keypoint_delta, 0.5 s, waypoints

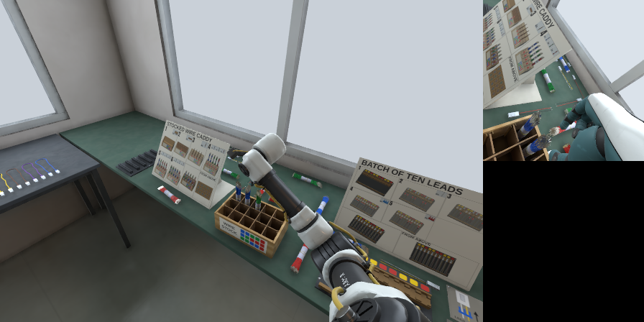R 46 477 607, -6 100 3, -12 -4 99, 19, tips 15 23 124, 15 71 125, 6 43 74, -10 41 66, -22 39 59. Base. Head -40 32. Camera 1466, 1 55 83, 100 -2 0

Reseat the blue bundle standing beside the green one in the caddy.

R484508509516499497509502487t500500500i500499500m500500500r500500500l500500500 B500500500 E501500
